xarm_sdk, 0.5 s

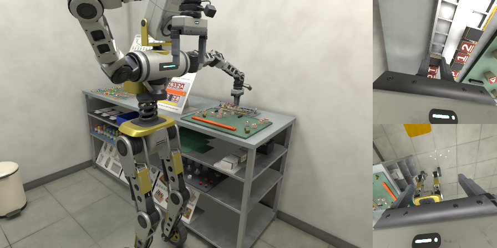R 364 -173 1267, 0 0 -100, 0 -100 0, 110. L 49 766 886, 0 0 -100, 2 -100 0, 25. Base. Camera 839 -754 1326, -60 73 -34, 76 64 2
right.set_servo_cartesian([364.4, -173.5, 1267.2, -179.9, 0.0, 0.0])
right.set_gripper_position(850)
left.set_servo_cartesian([49.2, 766.4, 886.4, -179.9, -0.2, 1.0])
left.set_gripper_position(192)
base.move(0.0, 0.0, 0.0)

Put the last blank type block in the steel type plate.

right.set_servo_cartesian([364.5, -172.6, 1267.5, -180.0, 0.0, 0.0])
left.set_servo_cartesian([49.9, 766.3, 889.0, -179.9, -0.2, 1.0])
left.set_gripper_position(308)
base.move(-0.1, 0.0, 0.0)
